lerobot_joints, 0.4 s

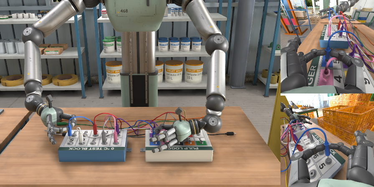R joints 32 55 -75 73 11 39 145, 599 -248 129, 58 79 -20, 81 -59 0, 7, tips 0 -14 128, 23 78 145, 0 10 131, -23 78 145. L joints 49 26 -92 40 -10 66 126, 590 79 92, 6 -98 -19, -100 -5 -6, 7, tips 0 15 129, 23 -78 145, 0 -10 131, -23 -77 145. Torso joints 881. Base. Camera 1563 66 671, -92 -3 -38, -3 100 -2
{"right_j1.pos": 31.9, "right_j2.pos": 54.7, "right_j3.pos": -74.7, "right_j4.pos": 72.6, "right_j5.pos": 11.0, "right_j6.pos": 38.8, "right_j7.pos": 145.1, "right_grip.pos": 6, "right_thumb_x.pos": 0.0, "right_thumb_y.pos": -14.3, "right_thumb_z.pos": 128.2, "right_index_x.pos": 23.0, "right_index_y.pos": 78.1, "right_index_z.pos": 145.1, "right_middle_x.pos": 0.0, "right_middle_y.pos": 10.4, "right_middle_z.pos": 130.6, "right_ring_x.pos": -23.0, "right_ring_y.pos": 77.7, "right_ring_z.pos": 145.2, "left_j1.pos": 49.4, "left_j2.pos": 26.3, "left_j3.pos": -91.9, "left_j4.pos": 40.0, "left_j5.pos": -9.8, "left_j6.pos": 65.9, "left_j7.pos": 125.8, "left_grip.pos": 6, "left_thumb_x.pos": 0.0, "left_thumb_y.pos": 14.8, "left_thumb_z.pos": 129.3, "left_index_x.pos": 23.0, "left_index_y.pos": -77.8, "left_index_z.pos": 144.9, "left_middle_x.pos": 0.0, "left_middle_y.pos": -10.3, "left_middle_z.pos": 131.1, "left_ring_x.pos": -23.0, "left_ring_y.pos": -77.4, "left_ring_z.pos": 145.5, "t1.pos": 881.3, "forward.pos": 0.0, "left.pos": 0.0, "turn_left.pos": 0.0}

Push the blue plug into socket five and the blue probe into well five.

{"right_j1.pos": 32.3, "right_j2.pos": 56.0, "right_j3.pos": -75.5, "right_j4.pos": 73.6, "right_j5.pos": 9.9, "right_j6.pos": 37.6, "right_j7.pos": 144.1, "right_grip.pos": 0, "right_thumb_x.pos": 0.0, "right_thumb_y.pos": 5.7, "right_thumb_z.pos": 113.0, "right_index_x.pos": 23.0, "right_index_y.pos": 78.0, "right_index_z.pos": 145.2, "right_middle_x.pos": 0.0, "right_middle_y.pos": -21.6, "right_middle_z.pos": 101.3, "right_ring_x.pos": -23.0, "right_ring_y.pos": 77.3, "right_ring_z.pos": 145.4, "left_j1.pos": 50.2, "left_j2.pos": 28.3, "left_j3.pos": -93.2, "left_j4.pos": 43.0, "left_j5.pos": -9.6, "left_j6.pos": 62.3, "left_j7.pos": 124.0, "left_grip.pos": 0, "left_thumb_x.pos": 0.0, "left_thumb_y.pos": -7.5, "left_thumb_z.pos": 113.5, "left_index_x.pos": 23.0, "left_index_y.pos": -77.9, "left_index_z.pos": 144.9, "left_middle_x.pos": 0.0, "left_middle_y.pos": 21.3, "left_middle_z.pos": 105.0, "left_ring_x.pos": -23.0, "left_ring_y.pos": -77.3, "left_ring_z.pos": 145.5, "t1.pos": 881.1, "forward.pos": 0.0, "left.pos": 0.0, "turn_left.pos": 0.0}
